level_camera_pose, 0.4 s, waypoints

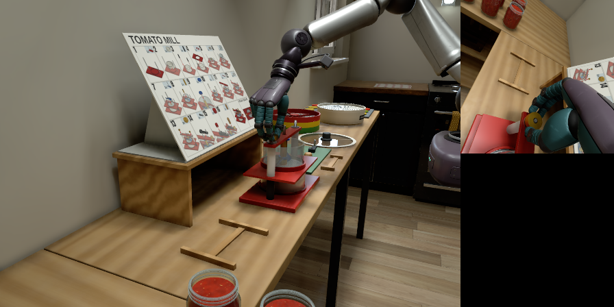R 102 211 866, 1 100 1, -66 2 -75, 19, tips 16 29 124, 24 62 125, 7 64 125, -10 41 57, -21 41 52. Base. Camera 395, 0 29 96, 100 0 0
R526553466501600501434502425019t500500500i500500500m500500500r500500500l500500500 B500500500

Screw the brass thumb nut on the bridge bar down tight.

R525553467501600500401501487004t500518495i498493498m500490496l500501499
